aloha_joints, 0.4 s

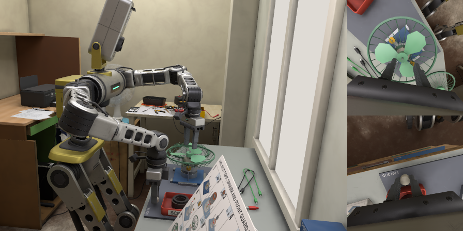R joints 92 68 -117 119 -102 68 -130, 354 -290 37, 0 0 -100, -5 100 0, 25. L joints 98 7 -101 82 -80 81 -66, 445 -32 154, 0 0 -100, -65 76 0, 46. Torso joints 389. Base. Camera 544 -1234 579, -14 96 -25, 99 16 4
[1.718, 0.114, -1.766, 1.427, -1.400, 1.417, -1.144, 0.42, 1.606, 1.181, -2.040, 2.071, -1.778, 1.184, -2.263, 0.23, 0.389, 0.000, 0.000, 0.000]

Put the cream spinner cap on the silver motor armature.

[1.752, 0.402, -1.807, 1.687, -1.427, 1.387, -1.362, 0.42, 1.743, 1.016, -1.954, 2.085, -1.606, 1.322, -2.134, 0.13, 0.389, 0.000, 0.000, 0.000]
